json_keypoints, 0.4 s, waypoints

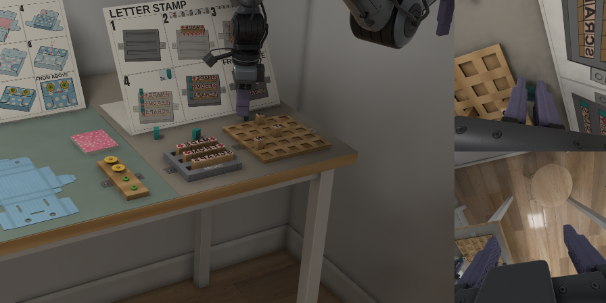R 617 -31 317, 0 0 -100, 0 -100 0, 94. L 368 377 34, 0 0 -100, 46 89 0, 15. Base. Camera -544 -1035 794, 47 75 -46, 86 -50 5
{"right": {"points": [617.0, -31.4, 436.6, 617.0, 25.6, 316.6, 617.0, -88.4, 316.6]}, "left": {"points": [368.5, 376.7, 154.2, 376.3, 392.1, 34.2, 360.1, 361.3, 34.2]}, "base": [0.0, 0.0, 0.000]}

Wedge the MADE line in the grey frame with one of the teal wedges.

{"right": {"points": [617.1, -31.1, 436.7, 617.1, 25.9, 316.7, 617.1, -88.1, 316.7]}, "left": {"points": [353.5, 370.4, 192.4, 359.3, 382.9, 72.4, 347.4, 357.8, 72.4]}, "base": [-0.1, 0.1, 0.000]}
